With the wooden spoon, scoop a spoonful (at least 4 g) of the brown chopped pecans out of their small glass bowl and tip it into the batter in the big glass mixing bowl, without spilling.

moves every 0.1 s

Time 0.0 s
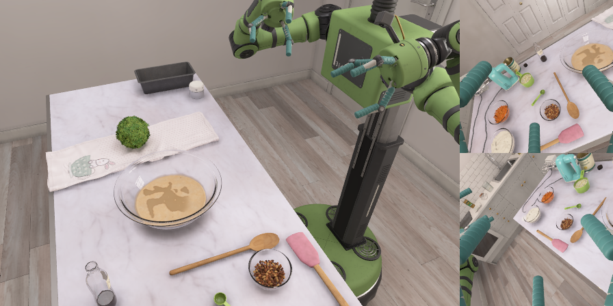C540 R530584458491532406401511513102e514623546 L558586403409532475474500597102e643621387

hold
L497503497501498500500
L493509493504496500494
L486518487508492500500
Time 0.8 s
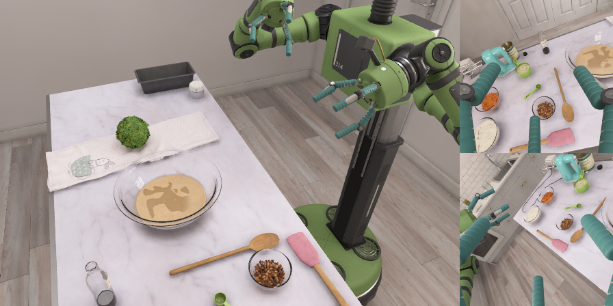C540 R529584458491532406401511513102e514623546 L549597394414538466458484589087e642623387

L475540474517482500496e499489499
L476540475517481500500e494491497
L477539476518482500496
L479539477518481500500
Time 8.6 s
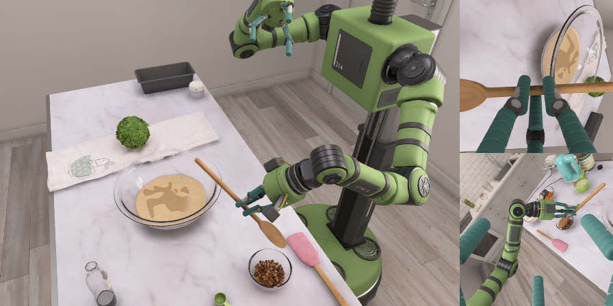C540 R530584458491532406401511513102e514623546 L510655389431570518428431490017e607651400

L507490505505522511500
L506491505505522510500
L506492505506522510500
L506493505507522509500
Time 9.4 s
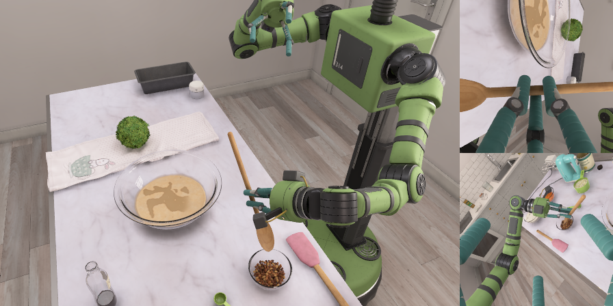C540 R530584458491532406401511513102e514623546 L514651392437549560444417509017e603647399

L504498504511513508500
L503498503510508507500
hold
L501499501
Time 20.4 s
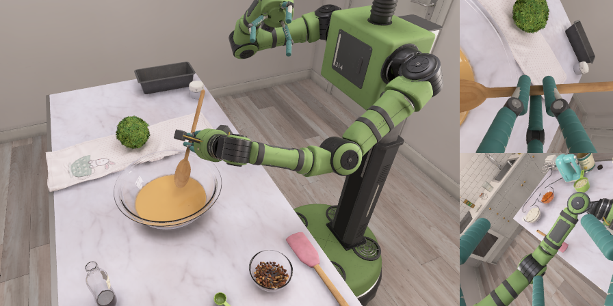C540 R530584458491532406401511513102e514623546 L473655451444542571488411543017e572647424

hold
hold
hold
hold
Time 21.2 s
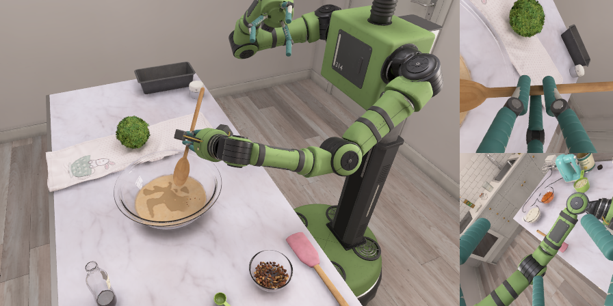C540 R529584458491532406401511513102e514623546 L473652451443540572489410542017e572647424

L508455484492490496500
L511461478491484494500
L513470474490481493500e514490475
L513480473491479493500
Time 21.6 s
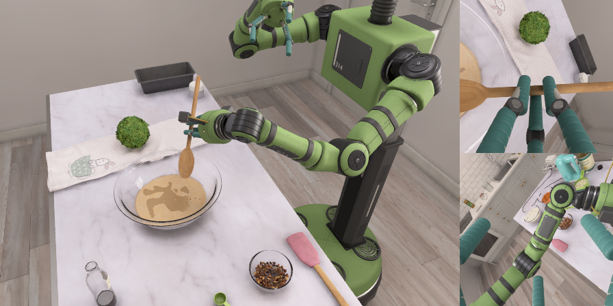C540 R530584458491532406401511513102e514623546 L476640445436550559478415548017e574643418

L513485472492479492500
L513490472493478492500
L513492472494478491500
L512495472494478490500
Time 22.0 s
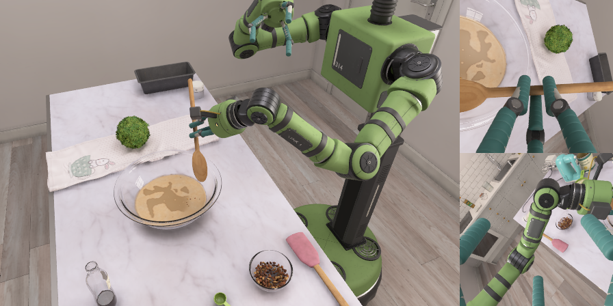C540 R529584458491532406401511513102e514623546 L480636436429560538459422547017e578641412

L512497472495478490500
L512500472495478489500
L512502473496477489500
L512503473497477489500
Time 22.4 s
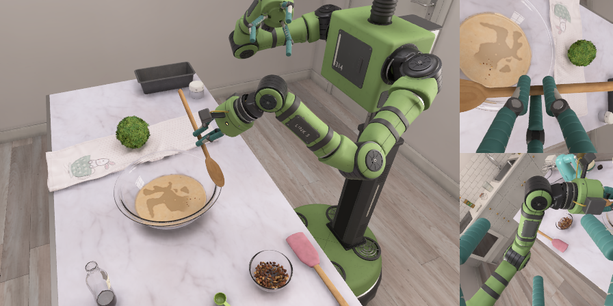C540 R530584458491532406401511513102e514623546 L484636427430569518440430539017e579638409

L512506473498477489500
L512508473499478489500
L512509473499478489500
L511511474500478489500
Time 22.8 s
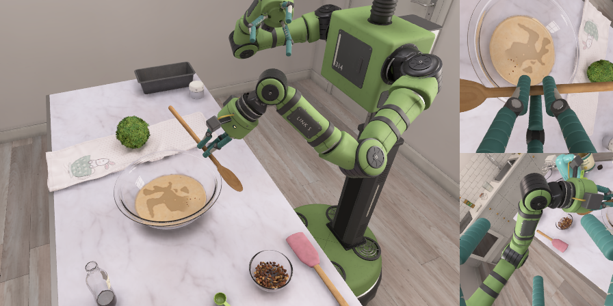C540 R530584458491532406401511513102e514623546 L487638419437577500425438524017e579635408

L511513474501478489500
L511514475502478489500
L511515474503478489500
L511517474504477489500
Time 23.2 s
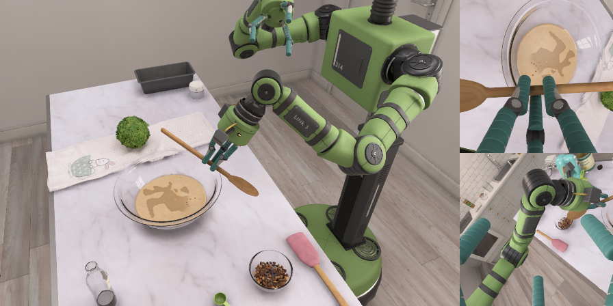C540 R530584458491532406401511513102e514623546 L491642411448584488415448503017e577633408

L511518474504477489500
L511520475505477490500
L511521475505478491500
L511522475506478491500
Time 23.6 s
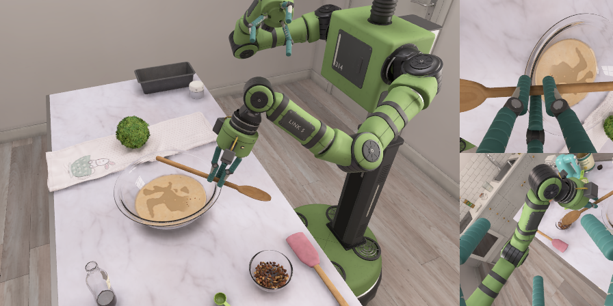C540 R530584458491532406401511513102e514623546 L494648403462590481412458479017e576632409

L511523475506478491500
L511524475507478492500
L511525475507477492500
L510527475508477493500
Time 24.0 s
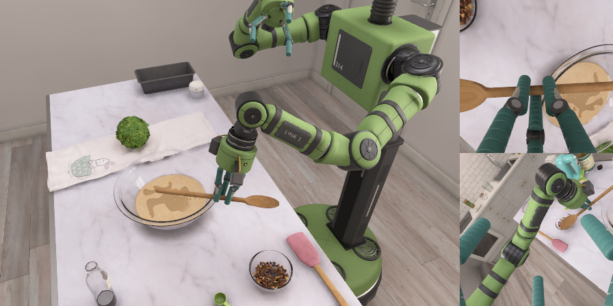C540 R530584458491532406401511513102e514623546 L497656395475595480416469455017e575631410

L510528475508477494500
L510532475508477495500
L510538476508478496500
L509549480507482496500
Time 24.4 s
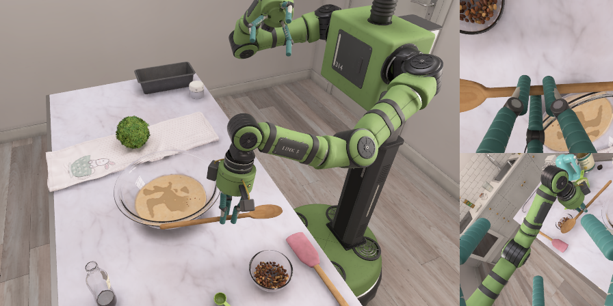C540 R530584458491532406401511513102e514623546 L500665387486598484429479433017e573631411

L507559485506486497500
L504563491
L502560496
L501549499
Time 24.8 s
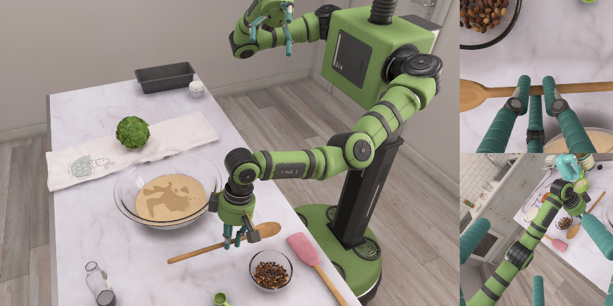C540 R529584458491532406401511513102e514623546 L502684383490599488437485424017e573635414

L501536500
L500521500
hold
hold
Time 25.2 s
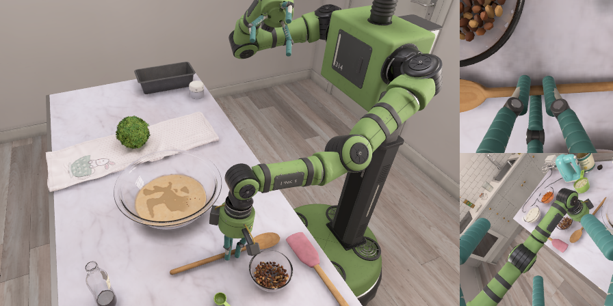C540 R530584458491532406401511513102e514623546 L502693383490599488437485424017e573637415

hold
hold
L500500500500500500528
hold
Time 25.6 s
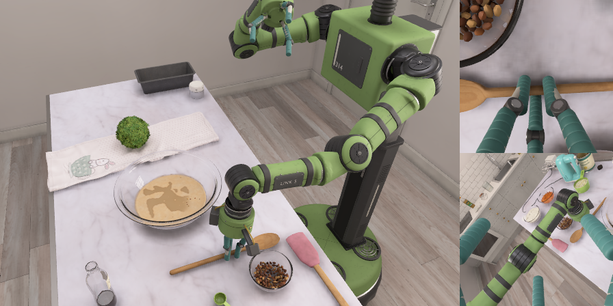C540 R530584458491532406401511513102e514623546 L502693383490599488437485424019e573638415

hold
hold
L500498500
L500490500
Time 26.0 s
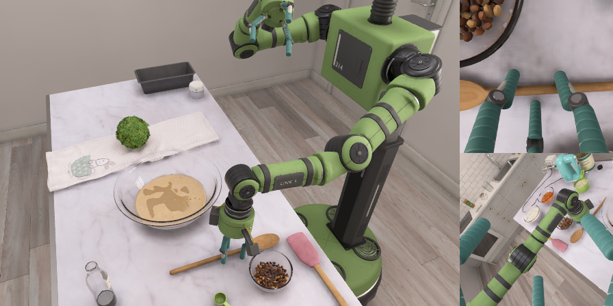C540 R530584458491532406401511513102e514623546 L502693383490599488437485424045e573637415

L501479501500500501511
L504463502499500503500
L508450505498500505537
L515443509497500508500
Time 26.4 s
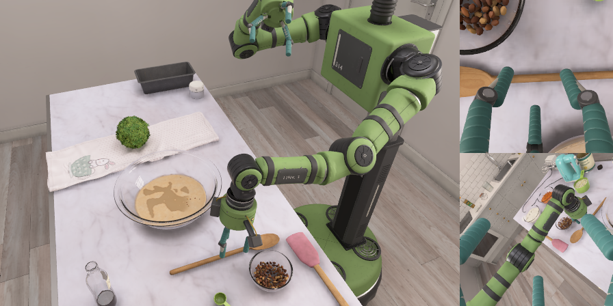C540 R529584458491532406401511513102e514623546 L503684383488598487437482424067e576638412

L520441512496501512535
L523446514496501513500
L522453513496501512500
L516467510498501508500
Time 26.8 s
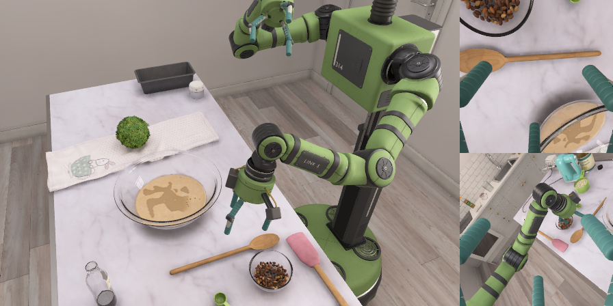C540 R530584458491532406401511513102e514623546 L509666387474595483440470426102e586642405

hold
L503493502500500502500
hold
L500500500
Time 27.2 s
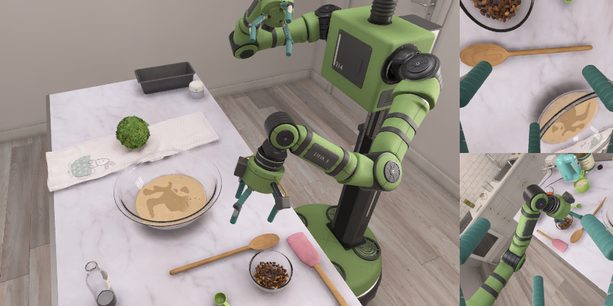C540 R529584458491532406401511513102e514623546 L511662389471594482441467426102e589643404

hold
hold
hold
hold
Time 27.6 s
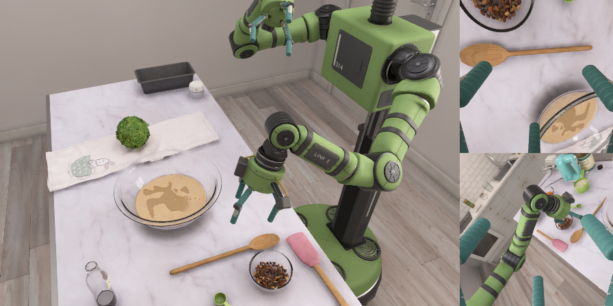C540 R530584458491532406401511513102e514623546 L511662389471594482441467426102e589643404

hold
hold
hold
hold
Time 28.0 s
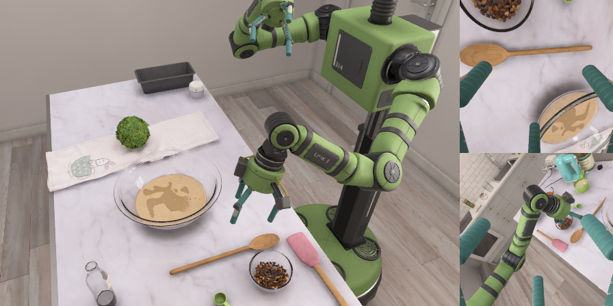C540 R530584458491532406401511513102e514623546 L511662389471594482441467426102e589643404

hold
hold
hold
hold
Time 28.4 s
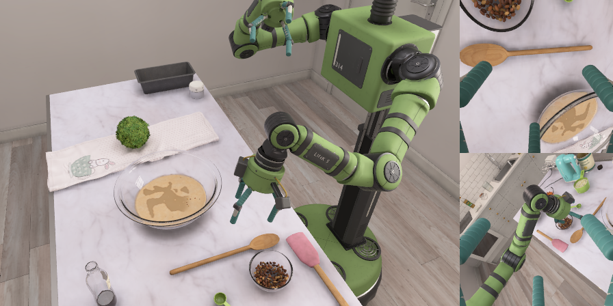C540 R530584458491532406401511513102e514623546 L511662389471594482441467426102e589643404

hold
hold
hold
hold
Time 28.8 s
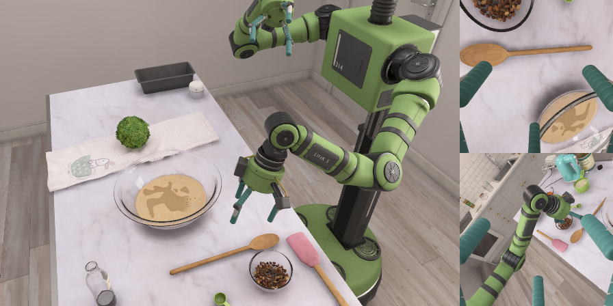C540 R530584458491532406401511513102e514623546 L511662389471594482441467426102e589643404

done
